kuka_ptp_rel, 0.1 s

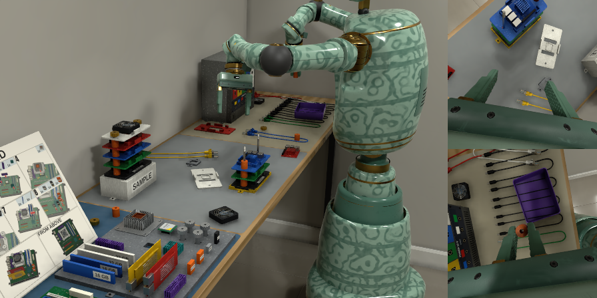R joints 113 33 -101 127 145 -131 48, 366 -185 199, 1 -39 -92, -100 -3 0, 19. L joints 106 65 -98 116 137 -140 49, 412 387 181, -12 38 -92, 82 56 12, 83. Torso joints 292. Base. Camera -250 2050 698, 36 -87 -34, -92 -39 1

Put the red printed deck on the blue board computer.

R: PTP_REL {A1 0.10, A2 -0.11, A3 -0.02, A4 0.12, A5 0.07, A6 0.11, A7 0.14}
R: GRIP(14.0)
L: PTP_REL {A1 -0.98, A2 -3.46, A3 0.31, A4 -2.67, A5 -0.98, A6 2.99, A7 2.51}
L: GRIP(84.6)
